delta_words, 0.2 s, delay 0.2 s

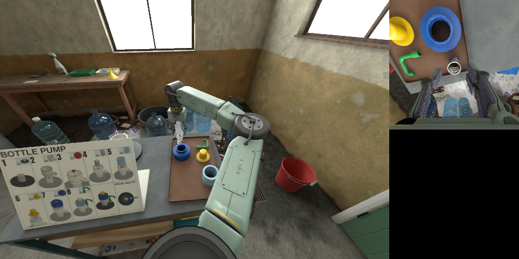R -89 486 555, 0 100 0, -99 0 15, 54. Base. Camera 584, 0 65 76, 100 0 0

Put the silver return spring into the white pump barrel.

R down 16 away 1 tipaway 0 B500500500
